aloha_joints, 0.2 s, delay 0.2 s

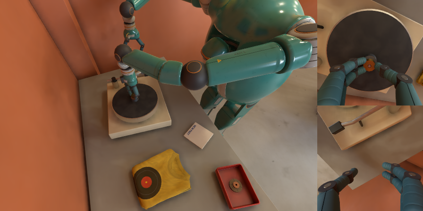R joints 63 87 -56 107 92 -82 66, 421 -390 921, 0 -1 -100, 86 -51 0, 56, tips 0 -37 146, 12 36 147, -12 35 147. L joints 91 7 -64 50 -107 90 160, 520 -90 874, 0 0 -100, -18 98 0, 17, tips 0 18 144, 12 -17 146, -12 -16 145. Torso joints 474. Base. Camera 573 471 1447, -19 -60 -78, -93 37 -5
[1.582, 0.116, -1.123, 0.869, -1.866, 1.563, 2.788, 0.13, 0.000, 0.018, 0.144, 0.012, -0.017, 0.146, -0.012, -0.016, 0.145, 1.097, 1.526, -0.980, 1.869, 1.600, -1.437, 1.156, 0.44, 0.000, -0.037, 0.146, 0.012, 0.036, 0.147, -0.012, 0.035, 0.147, 0.474, 0.000, 0.000, 0.000]

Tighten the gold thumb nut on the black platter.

[1.602, 0.121, -1.163, 0.858, -1.820, 1.539, 2.152, 0.01, 0.000, -0.012, 0.128, 0.012, 0.006, 0.136, -0.012, 0.007, 0.135, 1.096, 1.525, -0.981, 1.869, 1.599, -1.437, 1.155, 0.44, 0.000, -0.037, 0.146, 0.012, 0.036, 0.147, -0.012, 0.036, 0.147, 0.474, 0.000, 0.000, 0.000]
